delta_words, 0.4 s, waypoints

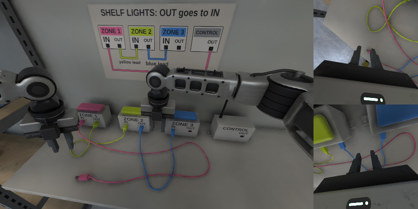R 3 362 345, -1 100 0, 99 1 -13, 28. L -287 335 243, -12 99 -6, 92 13 38, 28. Base. Head -3 36. Camera 451, 0 59 81, 100 0 0

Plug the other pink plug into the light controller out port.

R right 107 up 22 near 46 tipaway 0 L right 25 down 33 near 11 tipnear 6 ccw 36 tipleft 7 B500500500 E502500
